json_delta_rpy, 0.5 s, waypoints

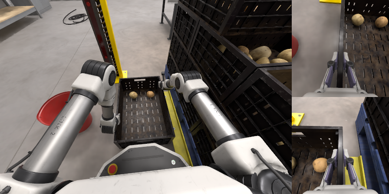R 820 -213 171, 76 0 -65, 4 -100 4, 14. L 511 172 171, 68 0 -73, 1 -100 1, 13. Camera 130 -8 878, 61 -6 -79, -9 -100 0

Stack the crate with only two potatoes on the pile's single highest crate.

{"right": {"position": {"x": 0.6, "y": -0.5, "z": 44.8}, "rotation": {"roll": -0.9, "pitch": -0.4, "yaw": 0.3}, "grip": 0.00}, "left": {"position": {"x": -0.5, "y": 0.6, "z": 46.6}, "rotation": {"roll": -0.7, "pitch": -0.3, "yaw": 0.5}, "grip": 0.00}}
